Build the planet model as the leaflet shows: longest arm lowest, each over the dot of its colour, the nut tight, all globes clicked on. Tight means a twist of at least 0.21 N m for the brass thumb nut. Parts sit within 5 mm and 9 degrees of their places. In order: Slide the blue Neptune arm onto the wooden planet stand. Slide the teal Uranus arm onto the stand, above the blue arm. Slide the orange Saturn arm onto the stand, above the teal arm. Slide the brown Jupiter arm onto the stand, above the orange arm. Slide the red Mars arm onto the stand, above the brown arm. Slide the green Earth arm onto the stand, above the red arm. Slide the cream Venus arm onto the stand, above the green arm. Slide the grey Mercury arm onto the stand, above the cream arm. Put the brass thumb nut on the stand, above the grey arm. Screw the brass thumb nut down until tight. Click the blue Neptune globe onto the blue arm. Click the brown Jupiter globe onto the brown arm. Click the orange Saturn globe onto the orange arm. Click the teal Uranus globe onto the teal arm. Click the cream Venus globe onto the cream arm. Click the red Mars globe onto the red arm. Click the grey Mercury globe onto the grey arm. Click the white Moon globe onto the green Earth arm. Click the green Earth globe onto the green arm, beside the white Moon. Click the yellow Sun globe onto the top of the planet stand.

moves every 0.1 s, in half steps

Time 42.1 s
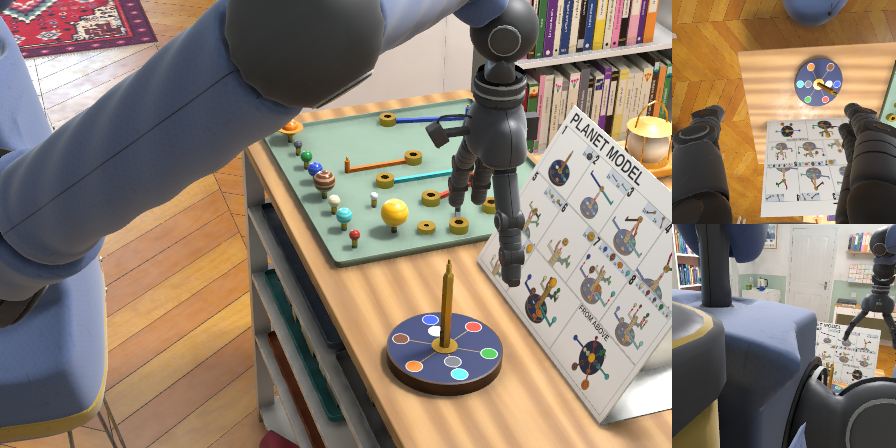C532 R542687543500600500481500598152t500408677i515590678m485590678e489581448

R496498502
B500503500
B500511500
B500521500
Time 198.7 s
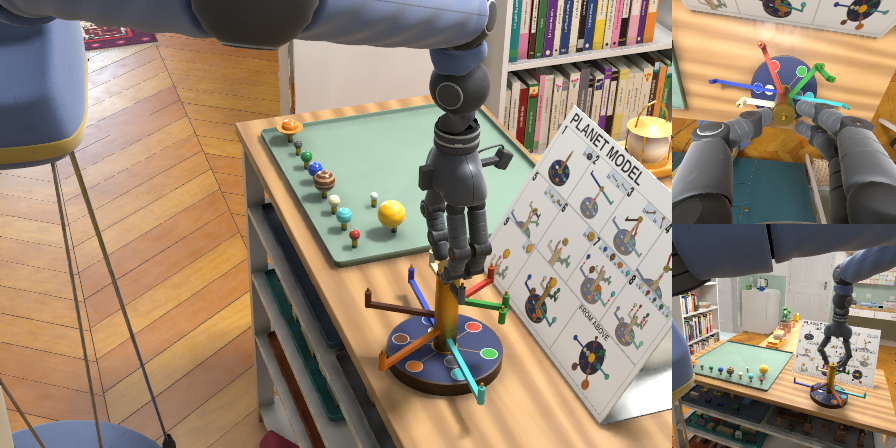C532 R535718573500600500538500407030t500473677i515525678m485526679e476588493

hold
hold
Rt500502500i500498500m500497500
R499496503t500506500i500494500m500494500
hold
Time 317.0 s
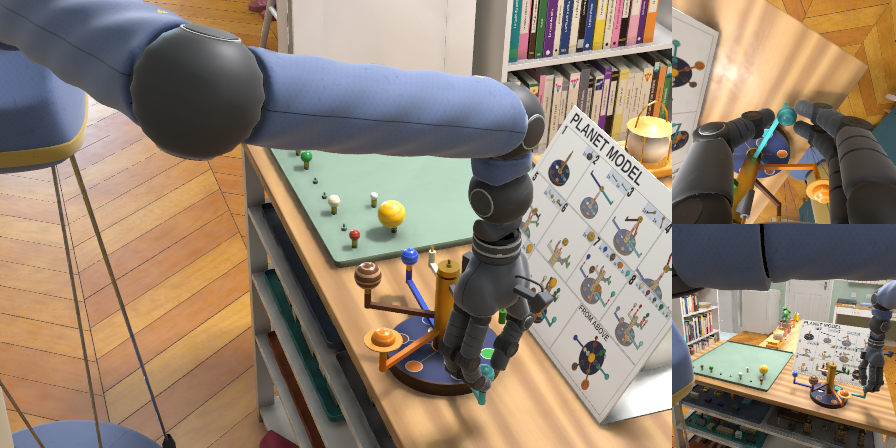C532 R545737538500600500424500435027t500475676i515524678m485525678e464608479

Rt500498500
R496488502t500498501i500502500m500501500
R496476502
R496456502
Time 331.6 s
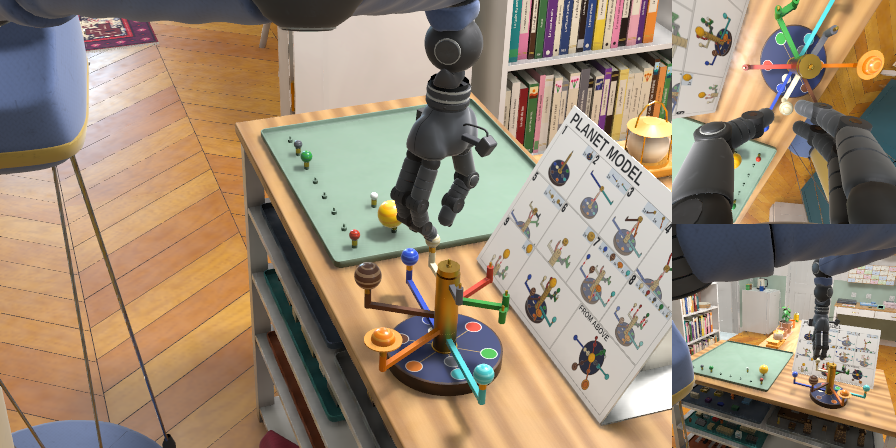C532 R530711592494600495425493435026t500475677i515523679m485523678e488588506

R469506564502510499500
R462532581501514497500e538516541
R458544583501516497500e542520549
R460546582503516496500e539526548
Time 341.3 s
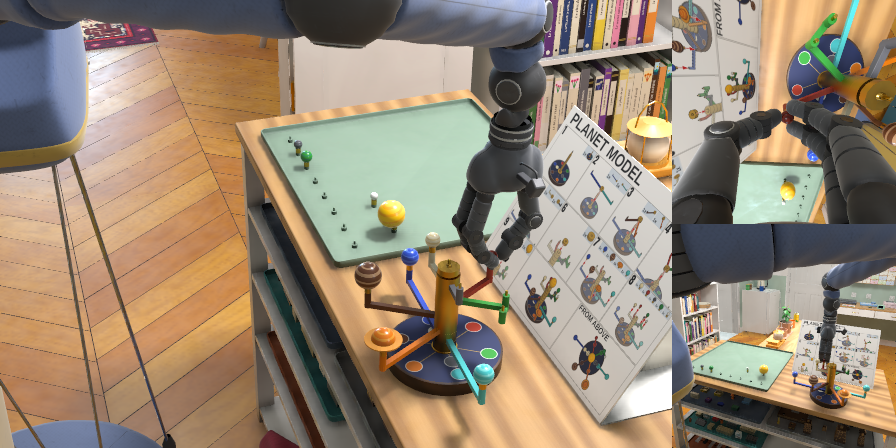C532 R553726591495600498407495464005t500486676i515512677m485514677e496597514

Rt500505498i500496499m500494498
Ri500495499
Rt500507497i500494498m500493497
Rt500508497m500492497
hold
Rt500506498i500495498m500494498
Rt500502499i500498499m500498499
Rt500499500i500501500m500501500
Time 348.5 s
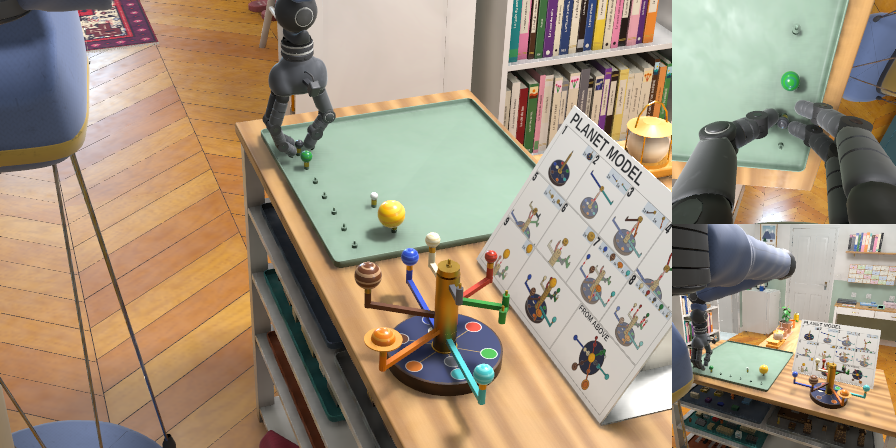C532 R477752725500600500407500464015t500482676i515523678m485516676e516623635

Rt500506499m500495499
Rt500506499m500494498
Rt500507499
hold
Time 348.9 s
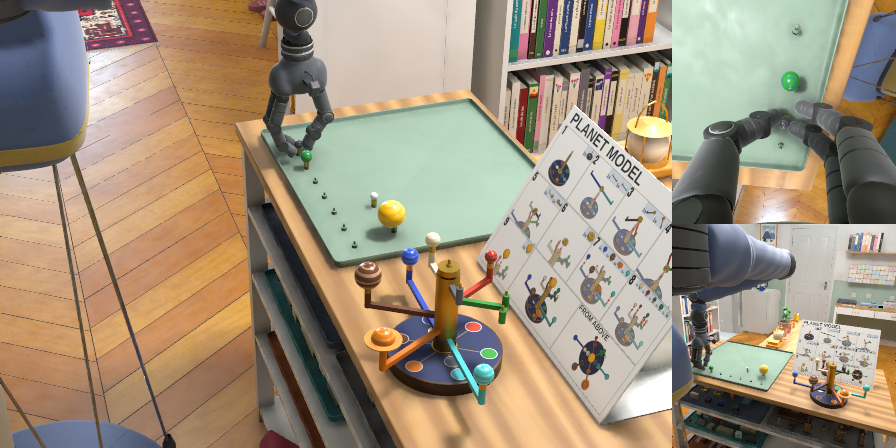C532 R477752725500600500407500464012t500485677i515523678m485516676e516623635

Rt500506498
Rm500493497
hold
hold
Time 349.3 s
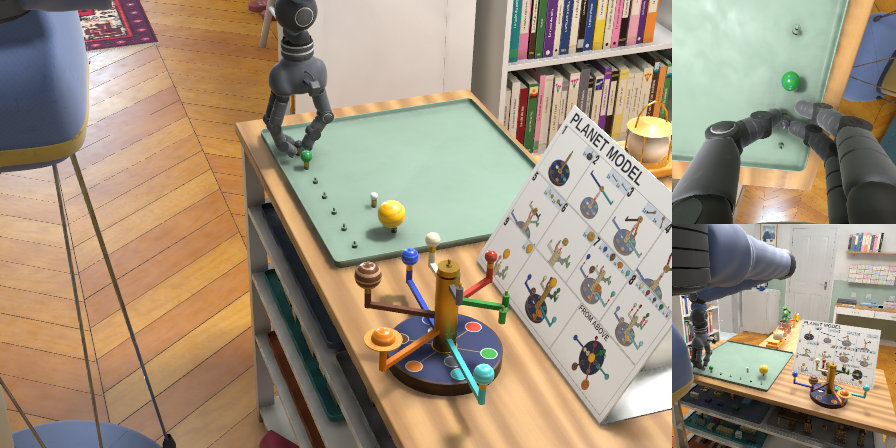C532 R478752725500600500407500464012t500486677i515523678m485517677e516623635

hold
R496500502
hold
hold
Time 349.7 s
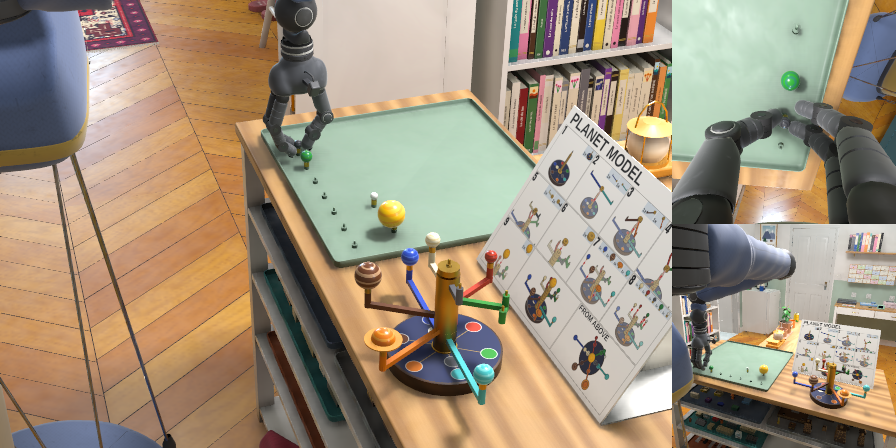C532 R477752725500600500407500464012t500486677i515523678m485517677e516623635

R496494500
R496486500
R496476502
R499470503
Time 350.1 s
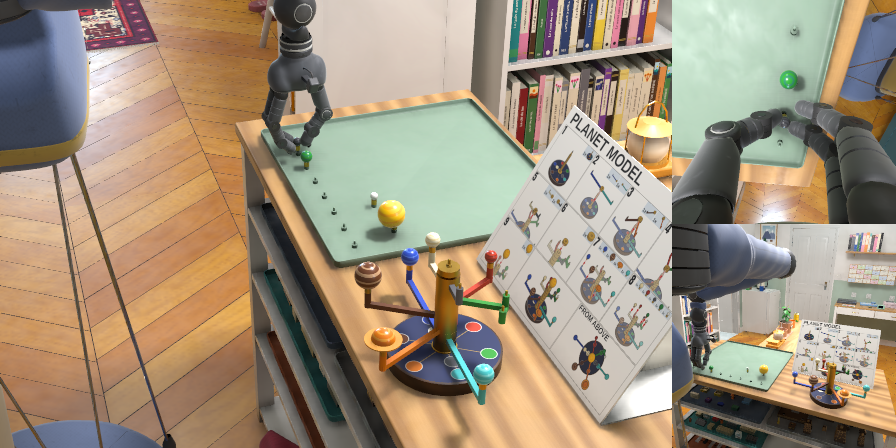C532 R477750725500600500407500464011t500486677i515523678m485517676e516621635

R500470500
R500474500
R498484501e500486500
hold
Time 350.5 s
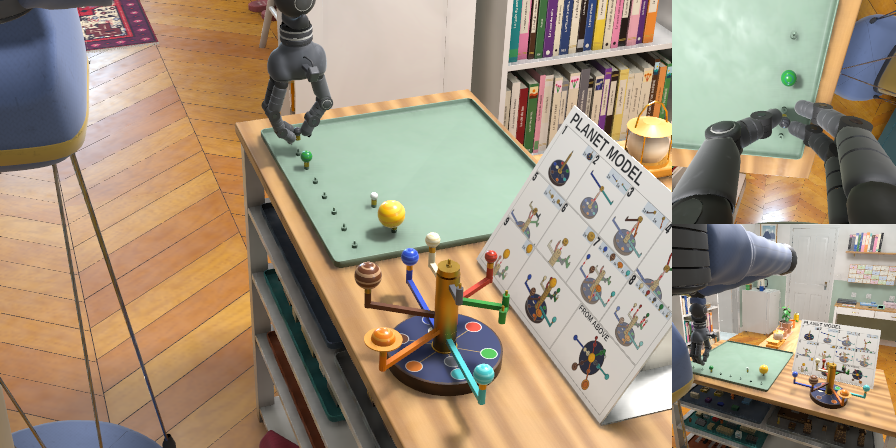C532 R477745725500600500407500464011t500486677i515523678m485517676e516617634

hold
hold
R497494484
R494490461500502500500
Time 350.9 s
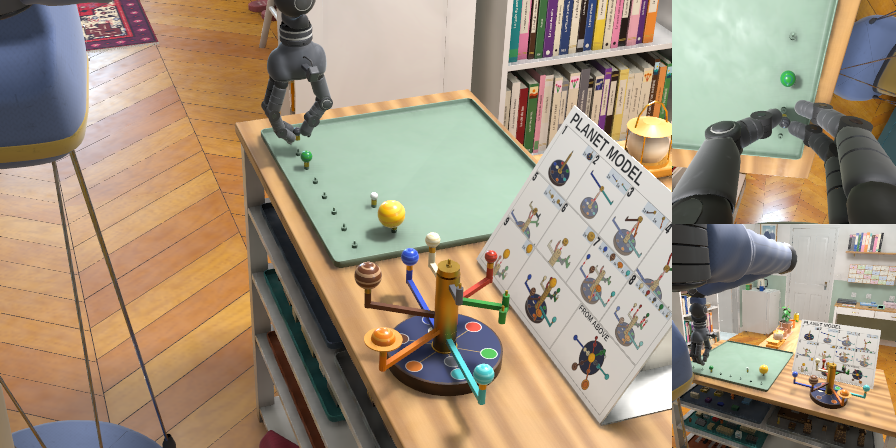C532 R477745724500600500407500464011t500486677i515523678m485517676e517617633

R492484433500506500500
R490480411500512500500
R490478398500520500500
R488478394499524503500e514488402
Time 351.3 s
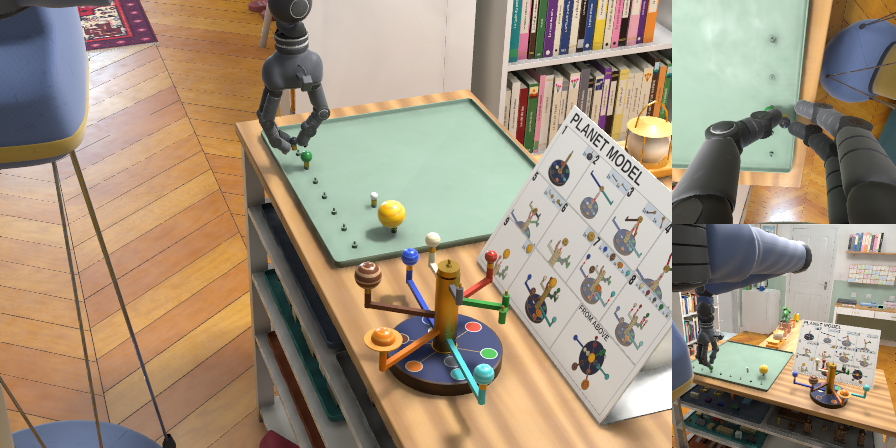C532 R476741706500600501404500473011t500486677i515523678m485517676e521615617

R488478394499528503500e511484399
R491478395498530501500
R493476394498530501500
R497476394499530503500
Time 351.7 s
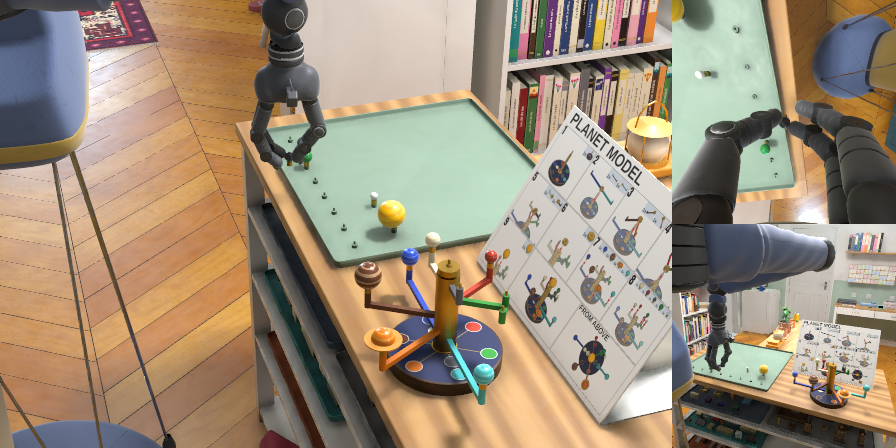C532 R474737683500600501400500494011t500486677i515523678m485517676e522612594

R505476395499530503500e492486379
R511476395499530503500e485482374
R518476396499530503500e477482371
R523476397498530501500e472484365
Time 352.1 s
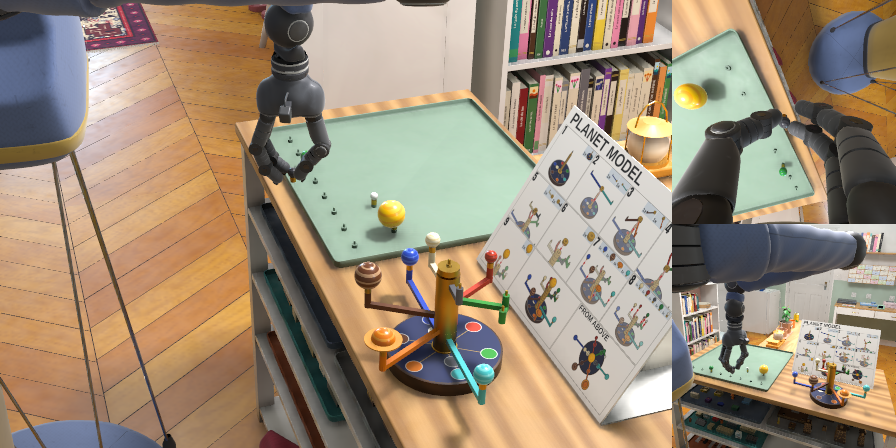C532 R477732660499600502401498517011t500486677i515523678m485517676e520608567

R530476401500530500500e462484367
R537476402500530500500e454482365
R545474405499530503500
R548474407499530503500
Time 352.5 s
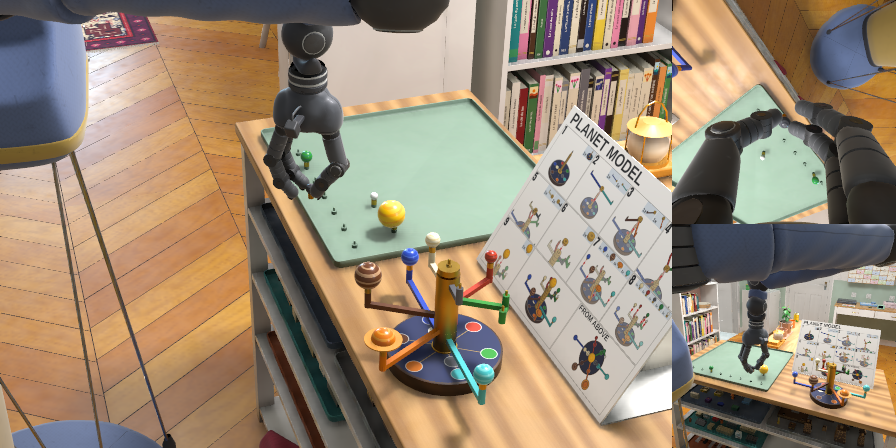C532 R486727638498600503408497539011t500486677i515523678m485517676e510604538

R552476410500530500500
R554476411499530498500e435488389
R555476413500530500500e433488404
R555474413500530500500e430492407
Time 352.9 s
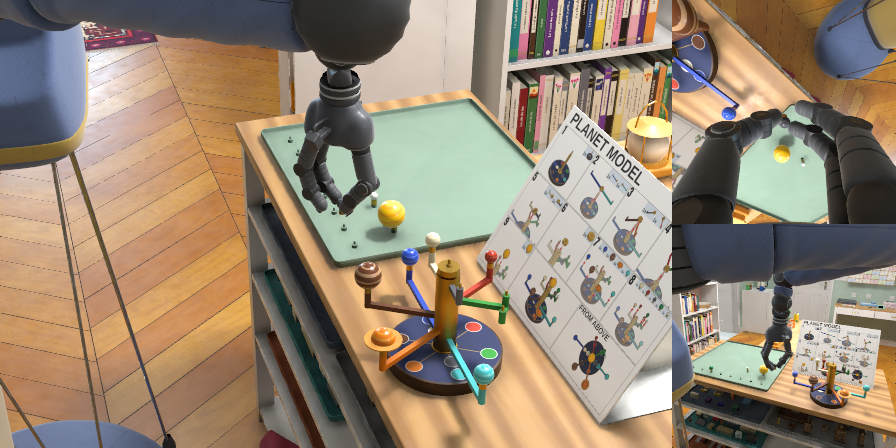C532 R498722618499600504419496559011t500486677i515523678m485517676e497602513

R555476413500530500500e431500414
R555476413500530500500e432500420
R554476411500530500500e433504426
R554476411499530498500e436502438
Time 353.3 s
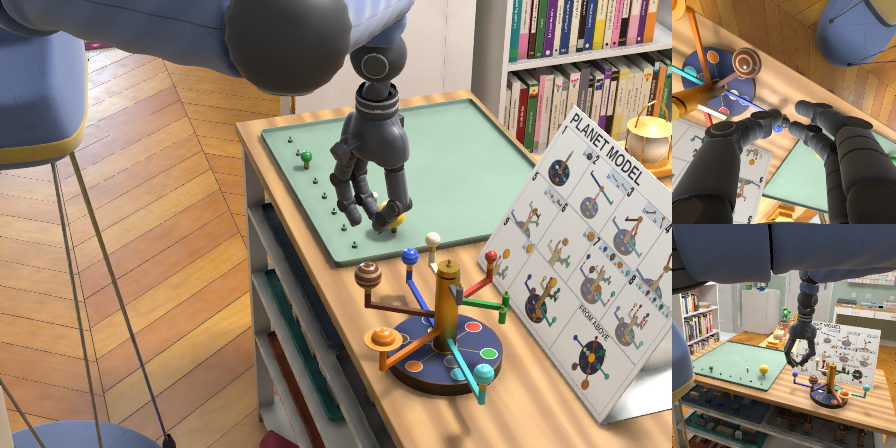C532 R511717599499600506434495575011t500486677i515523678m485517676e482601496

R554474411499530498500
R555476413499530498500
R555474413499530498500
R555476413498528501500e455500462
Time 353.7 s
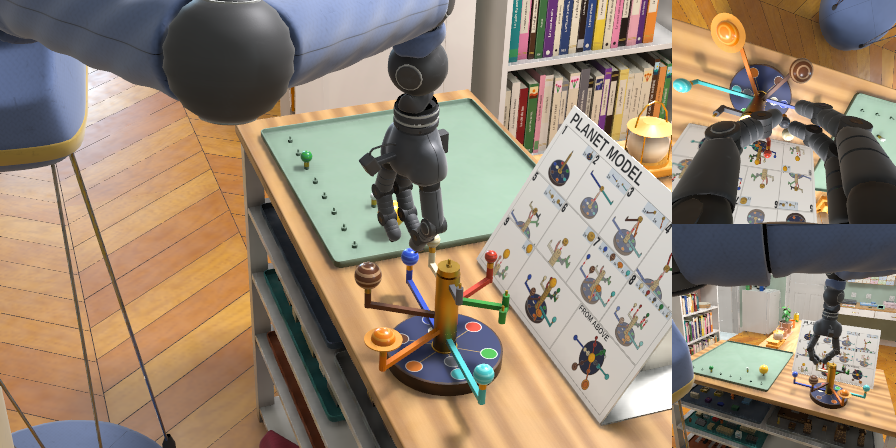C532 R524712579501600506453495588011t500486677i515523678m485517676e469603484

R553476416498520501500e464498471
R551476422499514498500e469502477
R539482439499508498500e477492485
R524486457497504499500e488484495
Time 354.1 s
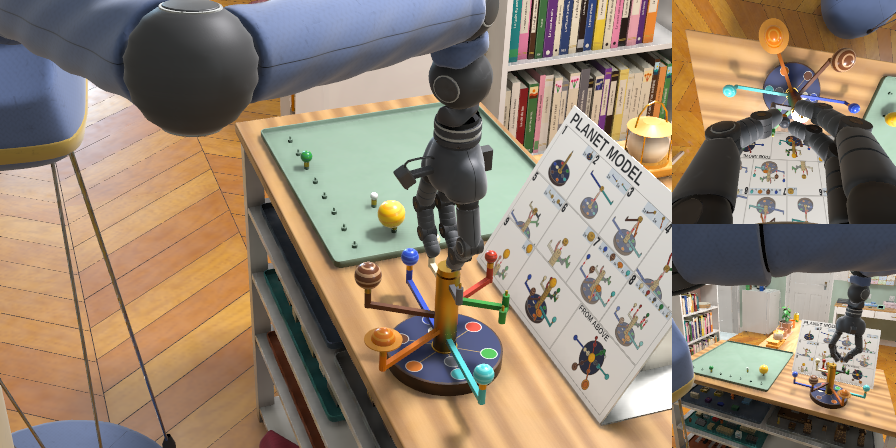C532 R535708562501600507464494593011t500486677i515523678m485517676e462601479

R511490481e498486501
Re501494502
hold
R496496502499500498500
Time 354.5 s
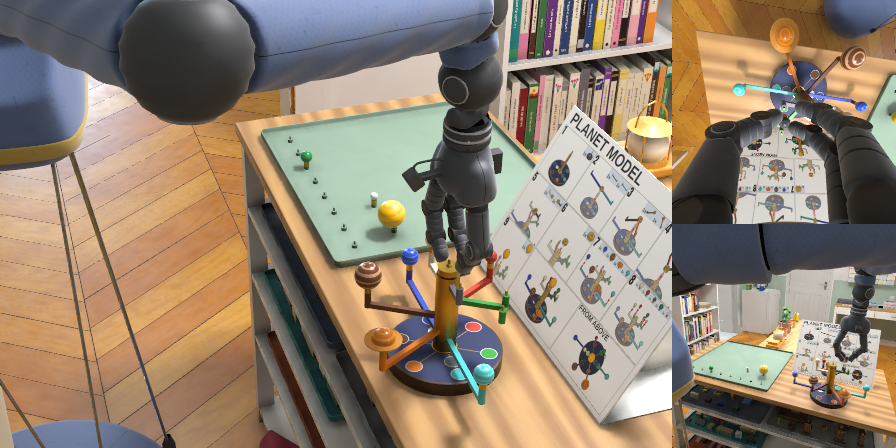C532 R537708559501600506464495593011t500486677i515523678m485517676e462599479

R496498502
R494506501
R492514502
R492520502
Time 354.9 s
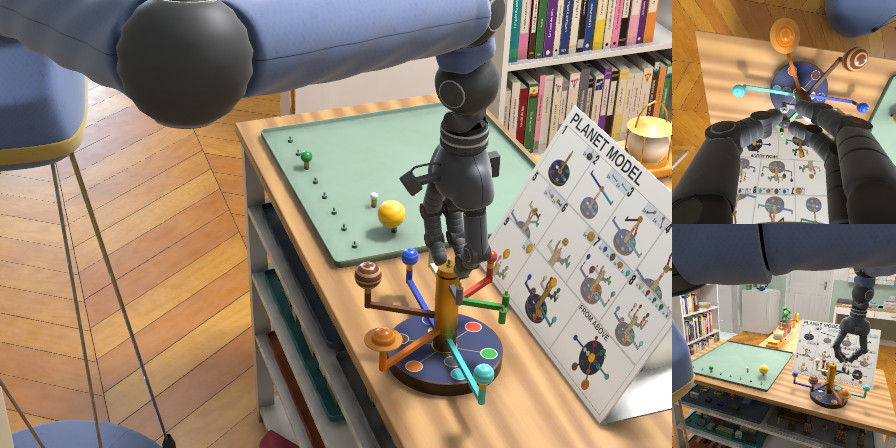C532 R536709559501600506464495593011t500486677i515523678m485517676e462600479

R494520501
R496514502
R496510502
hold
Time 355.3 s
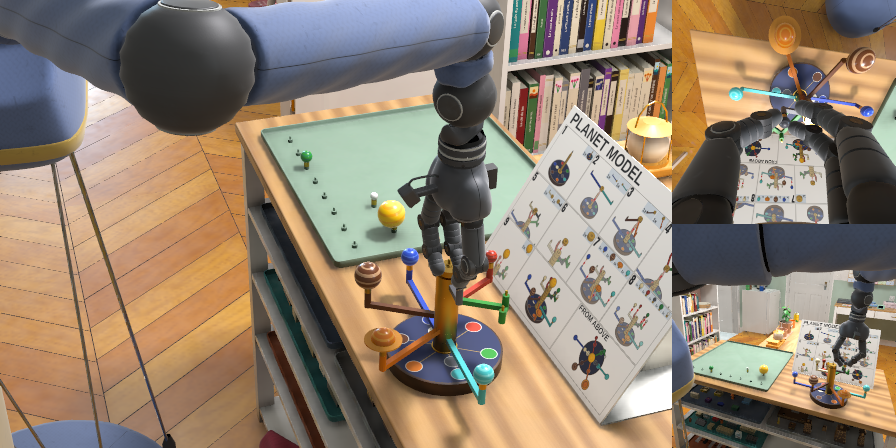C532 R536713559501600506464495593011t500486677i515523678m485517676e462601479

hold
hold
R499498503
Rt500504499m500495498
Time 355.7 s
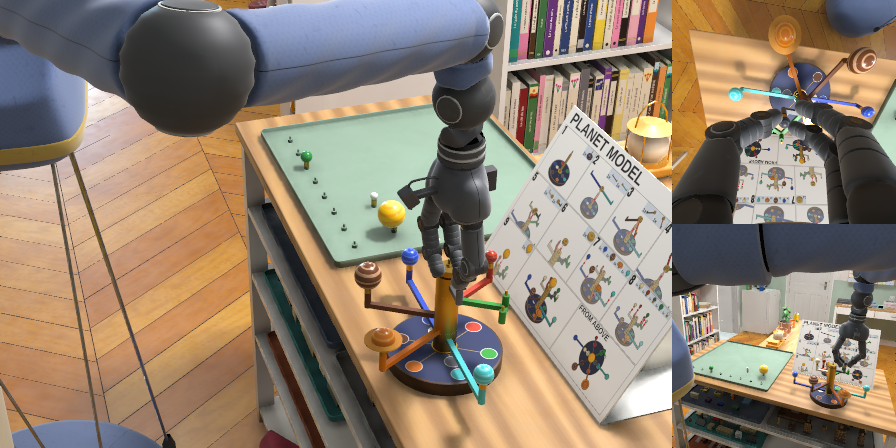C532 R536714559501600506464495593011t500486677i515523678m485517676e462602479

Rt500501499m500498499
R496496502t500499500i500501500m500501500
Rt500498500i500503500m500502500
Rt500497500i500504500m500503500
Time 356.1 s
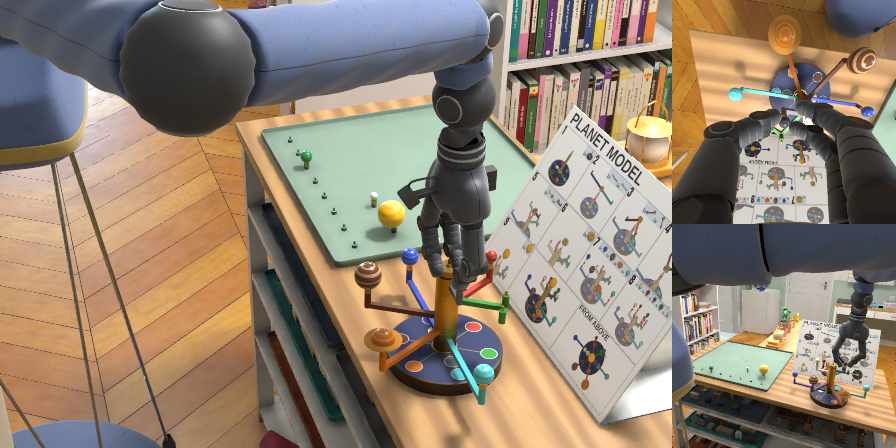C532 R536714559501600506464495593015t500484677i515525678m485519677e462602479

Rt500496500i500505500m500504500
Rt500488500i500505500m500508501
Ri500502500m500506501
Ri500498500m500503501
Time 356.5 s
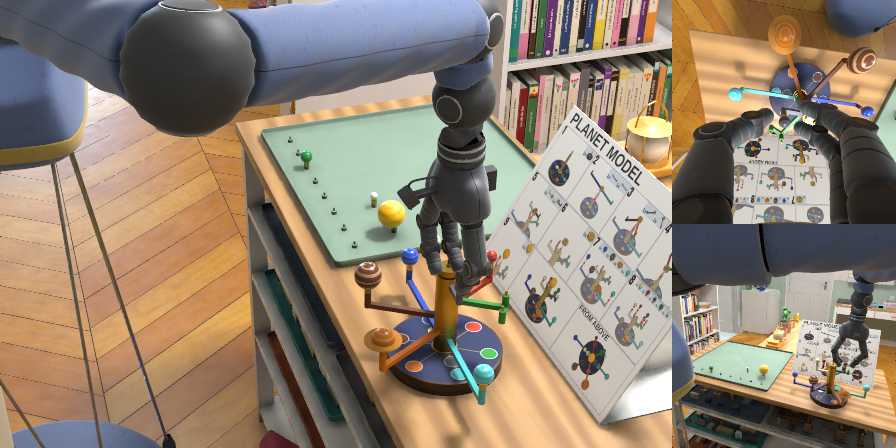C532 R536714559501600506464495593031t500474677i515529678m485525677e462602479

Rm500501501
R497494504i500497500
R498486510496500502500
R501476520494500501500
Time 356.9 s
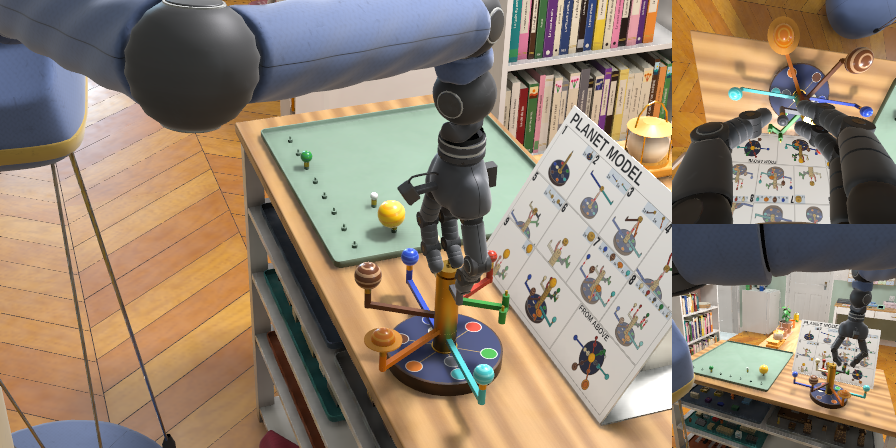C532 R536712560501600504464496593031t500472677i515526678m485526678e463601480

R499472530492500502500
R496474533492500502500e531476527
R495482531
R494490525
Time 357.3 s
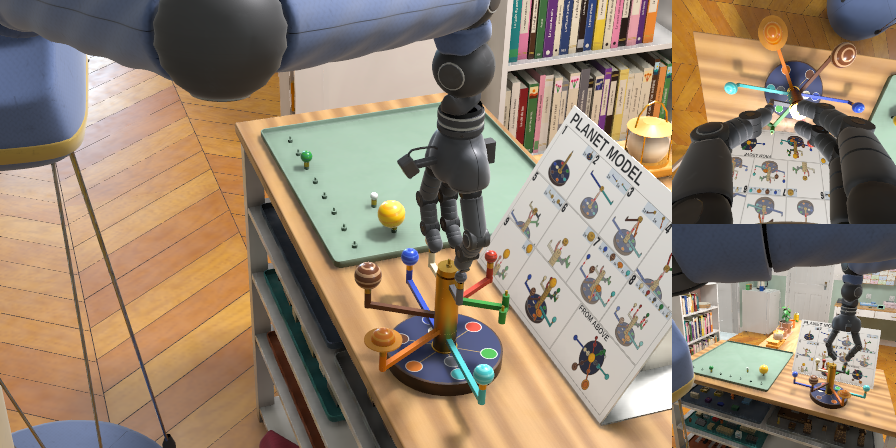C532 R535708567500600500464500593031t500472677i515526678m485526678e469596485

R495498512
R499502503
R498504501
R499502503
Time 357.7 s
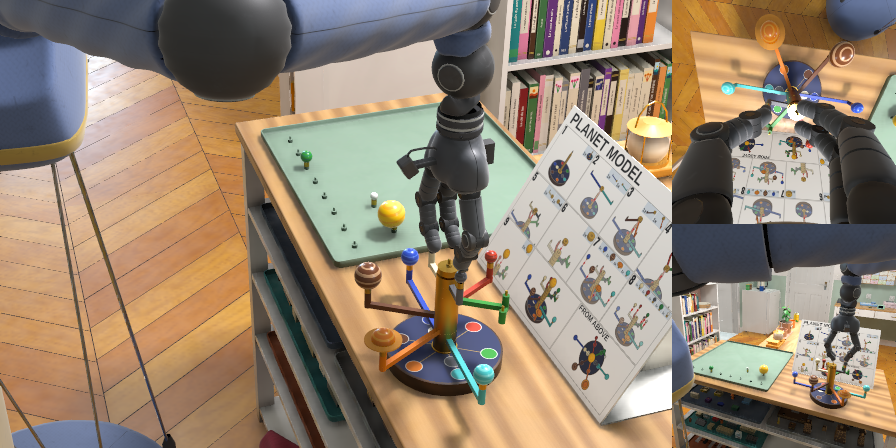C532 R535709567500600500464500593031t500472677i515526678m485526678e470597486

R497502504
R496506502
R496508502
R496514502
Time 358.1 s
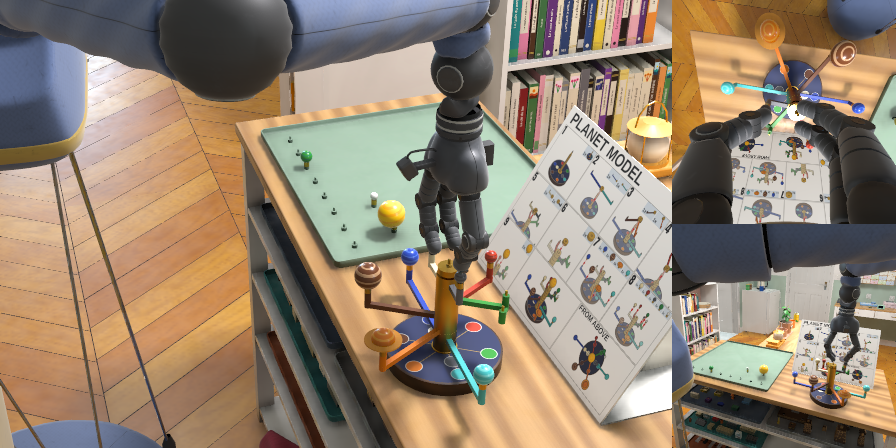C532 R535710567501600500464501593031t500472676i515526678m485526678e470597486

hold
R496512502501500502500
Rt500500501
hold
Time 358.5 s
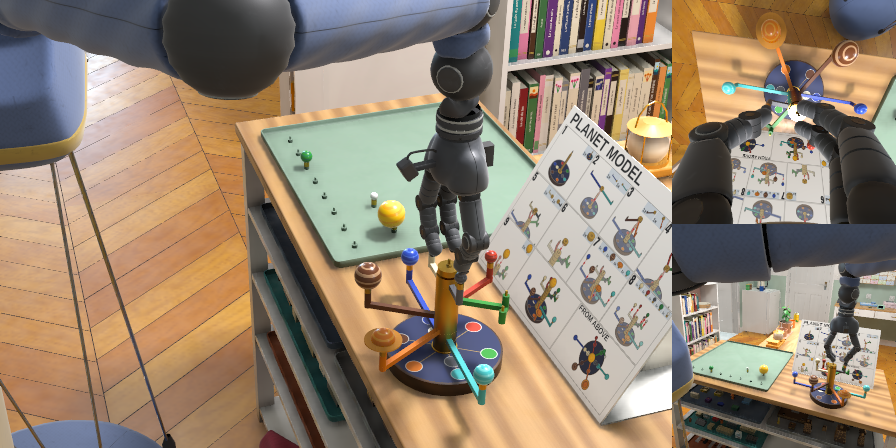C532 R535710567501600498464502593031t500473676i515526678m485526678e471597487

R496508502
R496496502
R497484499
R496482493t500500501
R497488486
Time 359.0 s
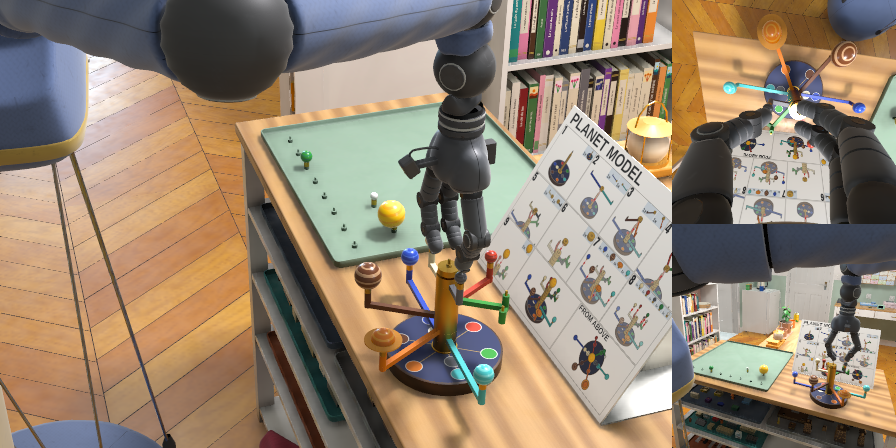C532 R536709566500600499464501593031t500472677i515526678m485526678e470597485

R498504477504500498500t500500499
R500516473506500499500t500500499
R499524476502500499500
R499528485496500500500e503504501
